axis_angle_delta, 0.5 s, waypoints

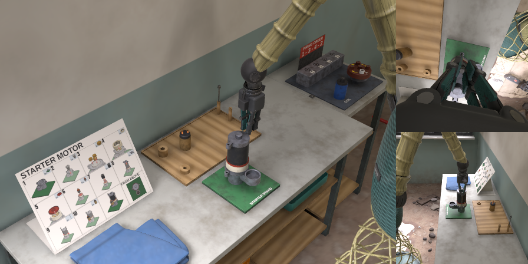R 585 -275 241, 0 -1 -100, -67 74 -1, 14. Camera 689 1177 1358, 4 -78 -62, -100 -5 0

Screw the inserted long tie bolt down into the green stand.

position: 0.0 0.0 0.0; rotation: 0.00 0.00 1.00 57.2
